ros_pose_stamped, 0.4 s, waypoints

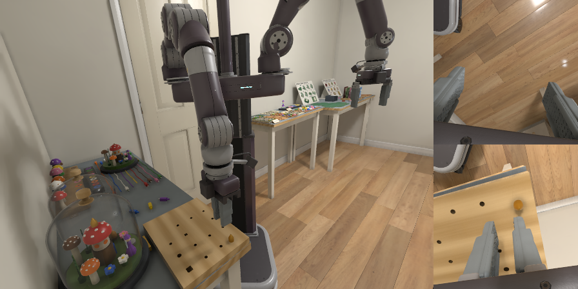R 475 -19 867, -1 -1 -100, 79 61 -1, 21. L 68 547 1057, 0 0 -100, 0 100 0, 94. Base. Camera 879 25 1199, -94 -10 -32, -8 99 -8
right_pose: {position: {x: 0.4749, y: -0.0192, z: 0.8666}, orientation: {x: -0.439, y: -0.898, z: 0.005, w: 0.001}}
right_gripper: {position: 0.0209}
left_pose: {position: {x: 0.0685, y: 0.5474, z: 1.0566}, orientation: {x: 0.000, y: -1.000, z: 0.001, w: 0.001}}
left_gripper: {position: 0.0940}
base: {forward: 0.0000, left: 0.0000, turn_left: 0.000}

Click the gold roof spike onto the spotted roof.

right_pose: {position: {x: 0.4879, y: -0.0010, z: 0.8631}, orientation: {x: -0.439, y: -0.898, z: 0.000, w: 0.000}}
left_pose: {position: {x: 0.0685, y: 0.5471, z: 1.0567}, orientation: {x: 0.000, y: -1.000, z: 0.000, w: 0.000}}
